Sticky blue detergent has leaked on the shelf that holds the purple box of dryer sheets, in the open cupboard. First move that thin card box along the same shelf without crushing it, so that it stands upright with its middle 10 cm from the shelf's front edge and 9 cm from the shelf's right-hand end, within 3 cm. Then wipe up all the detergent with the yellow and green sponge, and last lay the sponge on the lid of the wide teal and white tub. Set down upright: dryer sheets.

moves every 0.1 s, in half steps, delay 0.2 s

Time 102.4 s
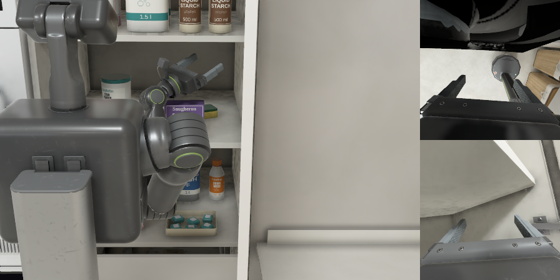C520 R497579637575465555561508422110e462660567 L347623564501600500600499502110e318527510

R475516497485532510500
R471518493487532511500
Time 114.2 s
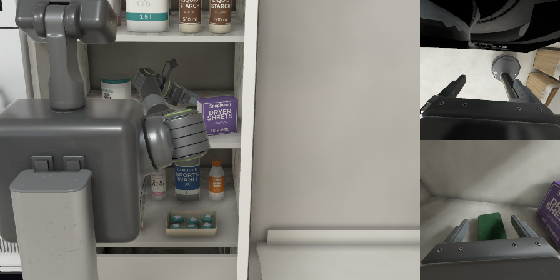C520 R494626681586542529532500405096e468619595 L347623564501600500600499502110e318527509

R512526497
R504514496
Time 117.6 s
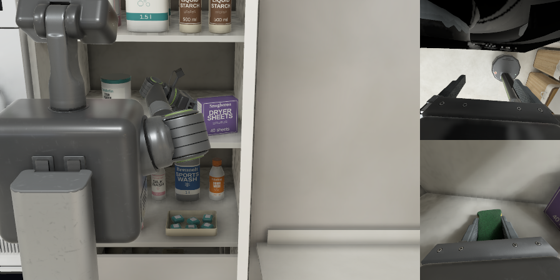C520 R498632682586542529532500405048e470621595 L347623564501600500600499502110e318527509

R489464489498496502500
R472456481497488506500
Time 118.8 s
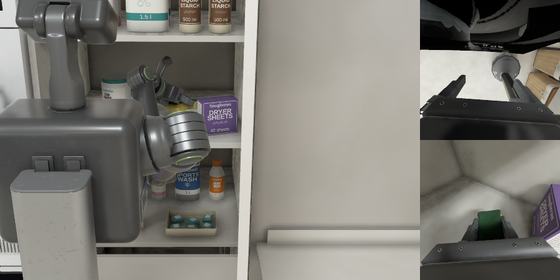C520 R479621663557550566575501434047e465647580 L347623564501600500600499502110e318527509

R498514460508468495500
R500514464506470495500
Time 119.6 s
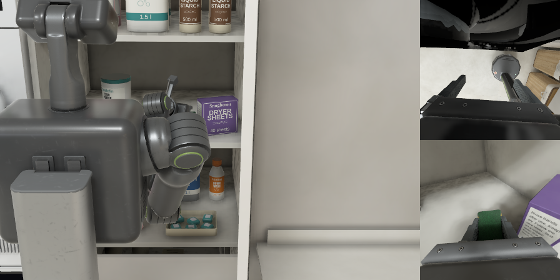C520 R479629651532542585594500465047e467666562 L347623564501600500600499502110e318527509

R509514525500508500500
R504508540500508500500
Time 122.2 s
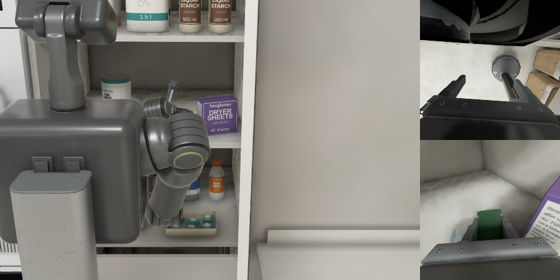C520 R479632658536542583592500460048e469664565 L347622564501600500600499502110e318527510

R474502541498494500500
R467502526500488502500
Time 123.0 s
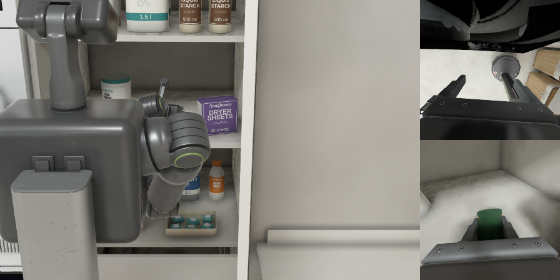C520 R468632664522541588597500476048e466663566 L347623564501600500600499502110e318527509

R508500447
R506480459
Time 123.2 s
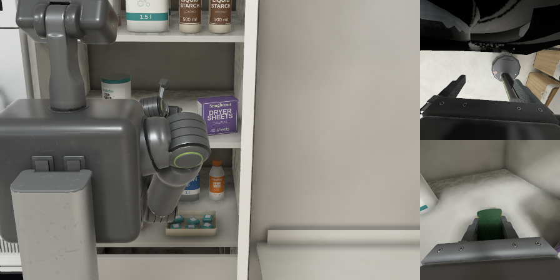C520 R467632659518542589598500480048e464665562 L346623564501600500600499502110e318527509

R496462478
R473458513496504502500
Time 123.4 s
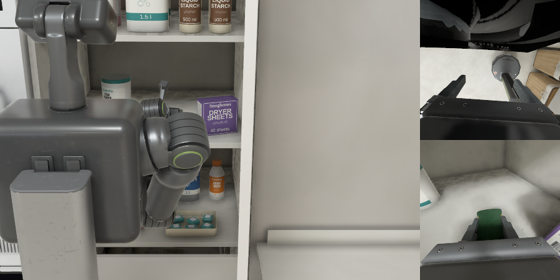C520 R467631654518542589598500480048e463666561 L347623564501600500600499502110e318527509

R452468541492510505500
R438470555490514505500
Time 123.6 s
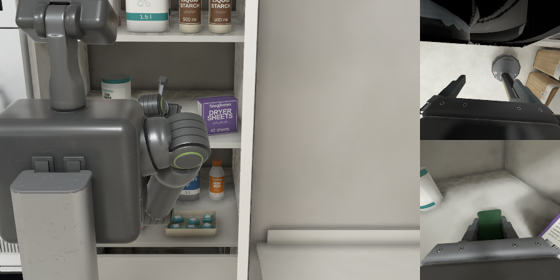C520 R465626655519543588598500479047e461662564 L347622563501600500600499502110e318527510

R434470558490516503500
R434468558490516503500
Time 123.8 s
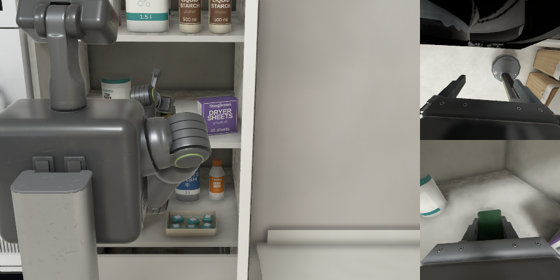C520 R458623662523547585597501474047e456655570 L347623564501600500600499502110e318527510

R435468551492514503500
R440474537496514502500
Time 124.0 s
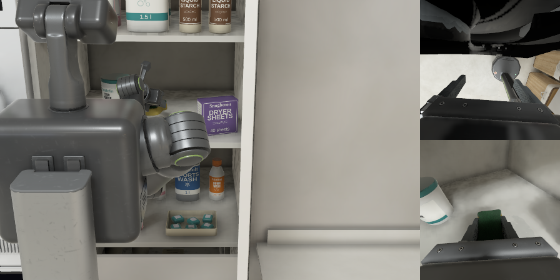C520 R450620669527550582595501468047e453646576 L346623564501600500600499502110e318527509

R444482522500512500500
R455488509504508498500
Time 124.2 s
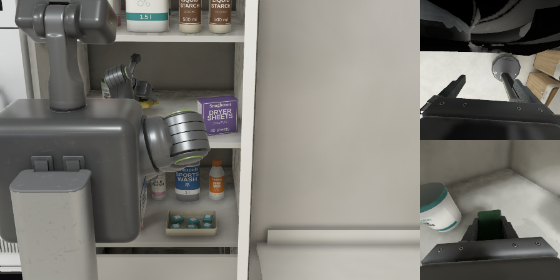C520 R443617673532552579593501463047e450638580 L347623564501600500600499502110e318527509

R468492500504506498500
R485496496
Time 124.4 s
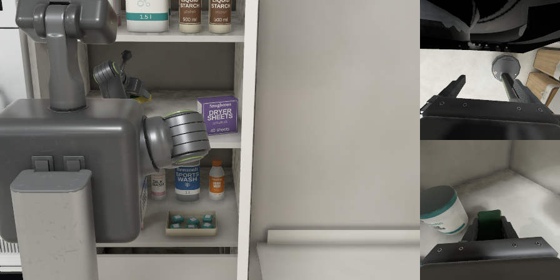C520 R437616675535551578591500459047e446634581 L347623564501600500600499502110e318527509

R497498494502500500500
hold
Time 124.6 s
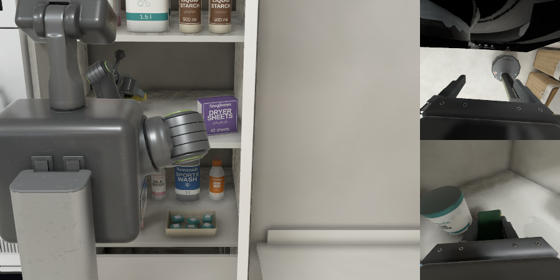C520 R435616675537550578591500458047e445632581 L346623564501600500600499502110e318527509

R506500497
hold
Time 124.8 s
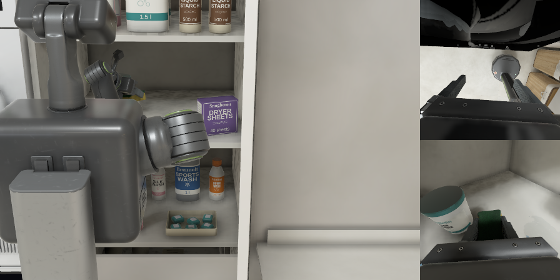C520 R435616674537550579591500458047e444633580 L347623564501600500600499502110e318527509

hold
R500498498
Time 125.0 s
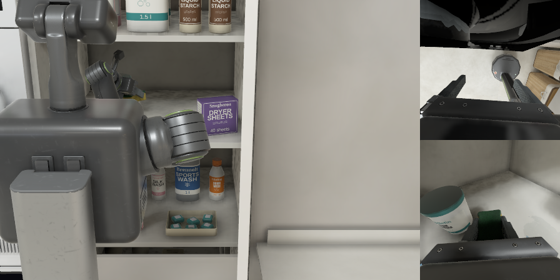C520 R435616675536550579591500458047e445633580 L347623564501600500600499502110e318527509

R500500500
hold
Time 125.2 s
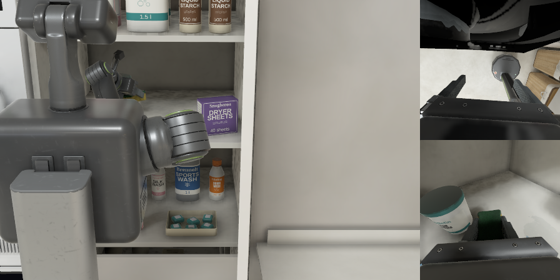C520 R435616675536550579591500458047e444633580 L347623564501600500600499502110e318527509

hold
hold
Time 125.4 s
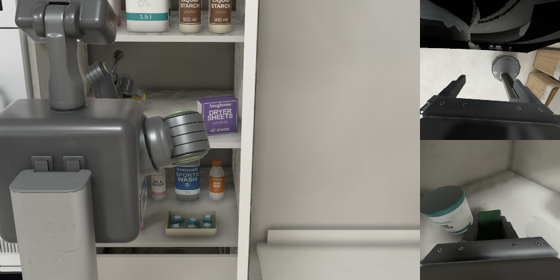C520 R435616675536550579591500458047e445633580 L346623564501600500600499502110e318527509

R519506492502494500500
R535514486504486500500
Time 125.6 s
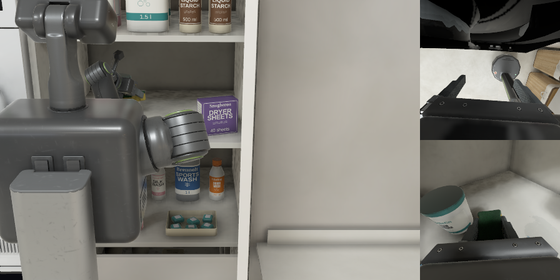C520 R435616675536550579591500458047e445633580 L347623564501600500600499502110e318527509

R552522482506480499500
R562528481508476497500
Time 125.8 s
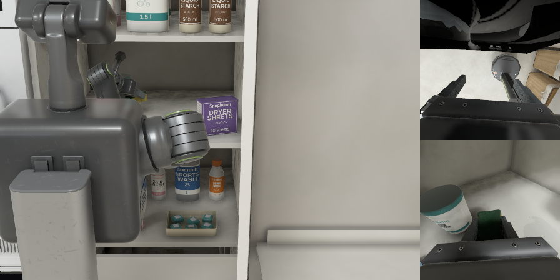C520 R438618674532549581593500463047e446638579 L346623564501600500600499502110e318527509

R564530479508476497500
R562530479508478497500
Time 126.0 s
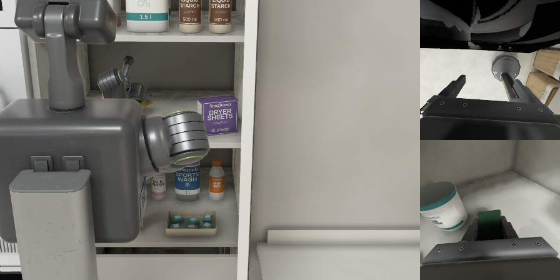C520 R444621672525546585596500472047e451646575 L347623564501600500600499502110e318527509

R550530482506482499500
R536530484504488500500
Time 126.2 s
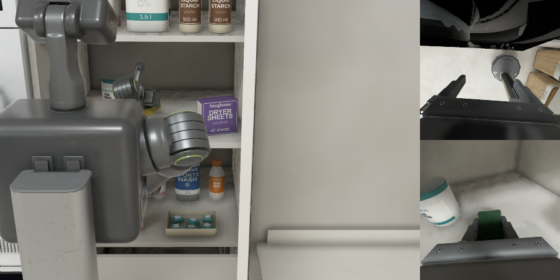C520 R451625670518543588598500480047e456653572 L347622564501600500600499502110e318527509

R525530487502494500500
R517528488500496500500
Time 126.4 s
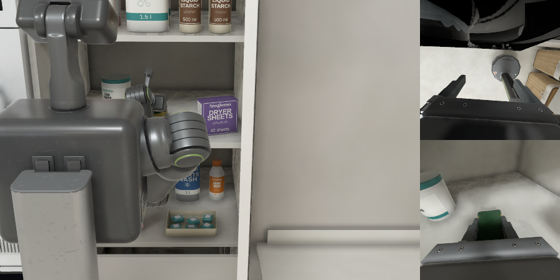C520 R455628669514542590599500485047e460657569 L347622564501600500600499502110e318527509

R514520480
R511512473
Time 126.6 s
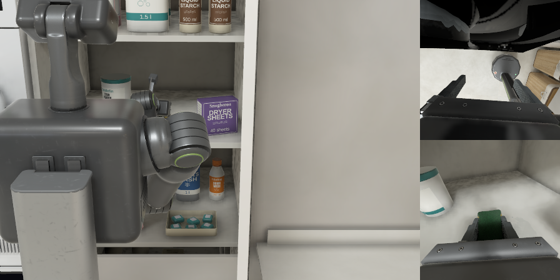C520 R457631668512542590599500486047e461659568 L347623564501600500600499502110e318527509

R508510465
R508508463
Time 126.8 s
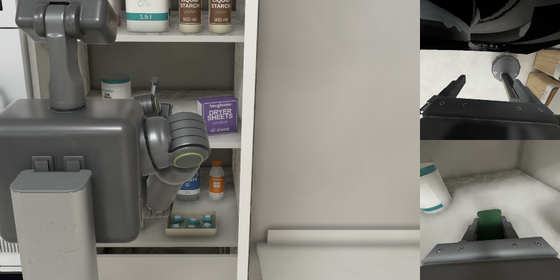C520 R458632665512541590599500487048e462662565 L346623564501600500600499502110e318527509

R511506471
R512504485
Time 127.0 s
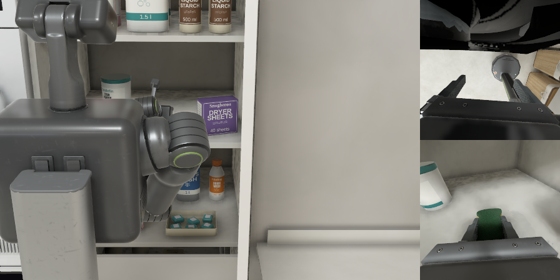C520 R458632662512541590599500487048e460663562 L347623564501600500600499502110e318527509

R509504507
R503504524
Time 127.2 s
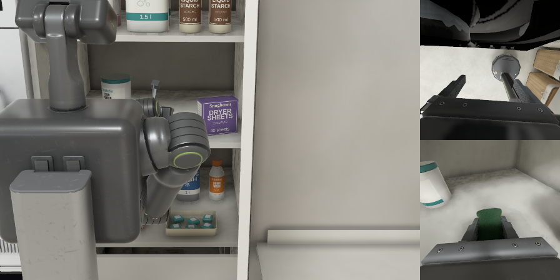C520 R459633660512541590599500487048e460664562 L346623564501600500600499502110e318527509

R502504534
R500502538
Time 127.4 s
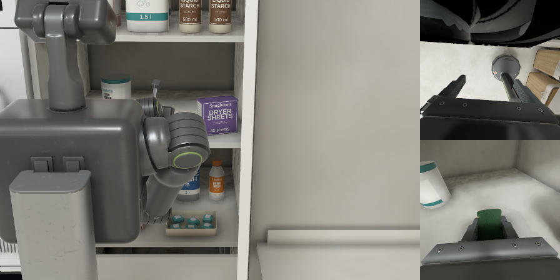C520 R459632662512541590599500487048e462663563 L346623563501600500600499502110e318527510

R496492535
R489478529
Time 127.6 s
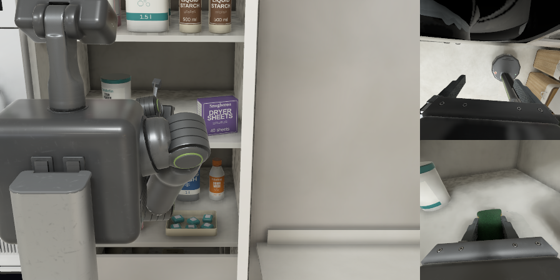C520 R459632666512542590599500487048e463661566 L347622563501600500600499502110e318526510

R478458522502502500500
R469442513508502499500
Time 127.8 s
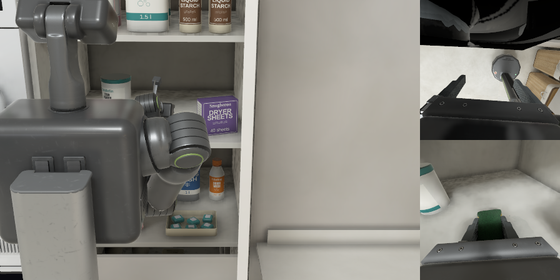C520 R458631670512542590599500487047e464659569 L347623564501600500600499502110e318527510

R455430511514502498500
R445422512516504498500
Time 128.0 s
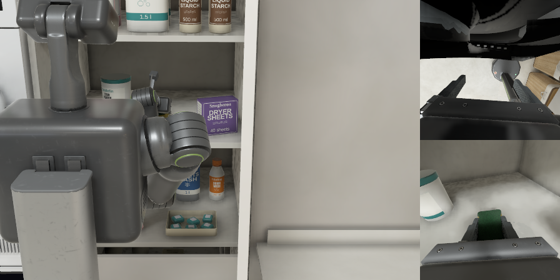C520 R454625672513540591599500486047e461655572 L347623564501600500600499502110e318527509

R441420514518504496500
R441424516518504496500
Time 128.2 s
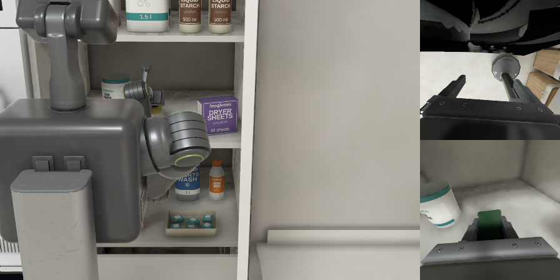C520 R448617674515534593599500484047e456650574 L347623564501600500600499502110e318527509

R449436516514504498500
R461446510512502499500
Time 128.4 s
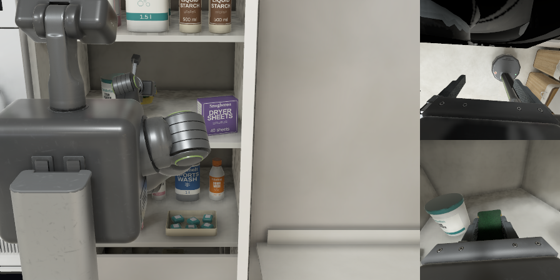C520 R443610675516529594599499483047e453648575 L346623564501600500600499502110e318527509

R474458505510502499500
R482470502508502499500
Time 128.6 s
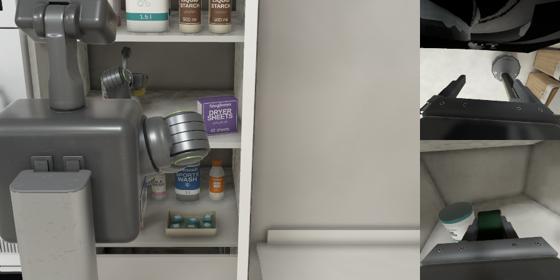C520 R437604677518525595598500482047e449643577 L346623564501600500600499502110e318527509

R492484499504500500500
hold
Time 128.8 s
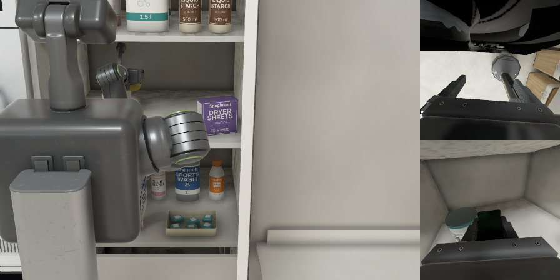C520 R434600678519521596598500481047e447640578 L347623564501600500600499502110e318527509

hold
hold
